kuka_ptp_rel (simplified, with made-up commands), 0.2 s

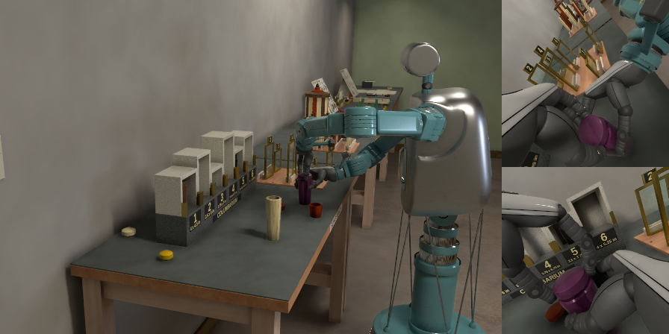R joints 55 1 -84 95 -24 -66 151, 500 185 62, 39 84 -37, 91 -42 0, 41, tips 15 17 124, 21 73 125, 4 74 125. L joints 114 56 -112 108 109 -42 -26, 498 185 103, 1 0 -100, -38 93 -1, 42, tips 16 -18 124, 21 -76 126, 4 -73 125. Torso joints 237. Base. Camera 93 2041 612, 30 -92 -25, -95 -32 1

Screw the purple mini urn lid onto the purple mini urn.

R: PTP_REL {A1 0.02, A2 0.02, A3 0.02, A4 -0.02, A5 0.04, A6 0.05, A7 0.01}
R: GRIP(26.6)
L: PTP_REL {A1 -6.73, A2 -3.99, A3 8.37, A4 -9.97, A5 10.75, A6 -13.69, A7 -25.77}
L: GRIP(26.8)
